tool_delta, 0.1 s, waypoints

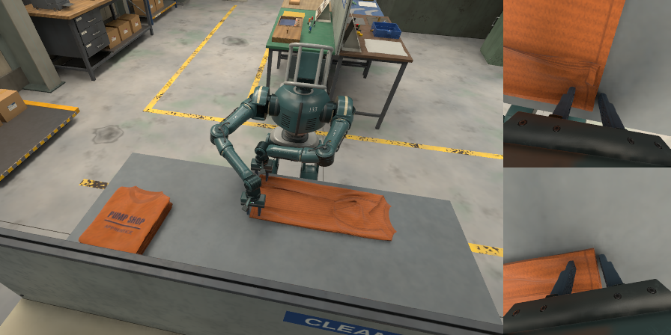R 42 1088 801, 5 100 -1, -98 5 18, 44. L 88 1085 1031, 5 100 0, -98 5 20, 44. Base. Camera 1906, 2 70 72, 100 -3 0

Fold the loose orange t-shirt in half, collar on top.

R500500503 L500499503500500500499 B500500500
